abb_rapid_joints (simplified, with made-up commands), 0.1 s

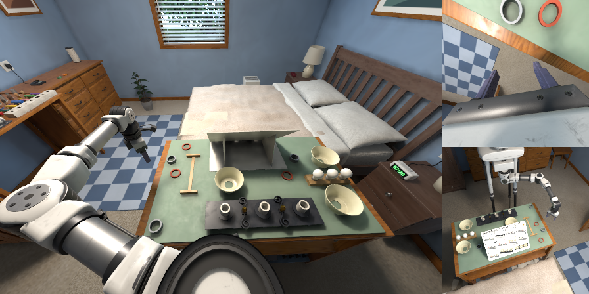R joints -75 95 95 76 83 86 49, 728 368 128, 0 0 -100, -76 -65 0, 73. Torso joints 664. Base. Head 0 45. Camera 251 0 658, 71 0 -71, 0 -100 0
MoveAbsJ [-74.7,95.1,95.5,75.7,83.4,85.9,49.3], v10, fine, tool0;
g_MoveTo 72.9;
Set_torso [663.8];
Set_base [0.0,0.0,0.0];
Set_head [-0.1,44.9];

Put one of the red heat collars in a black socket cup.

MoveAbsJ [-67.2,94.8,95.6,72.4,83.5,85.8,45.2], v400, fine, tool0;
Set_base [0.0,-0.1,0.0];
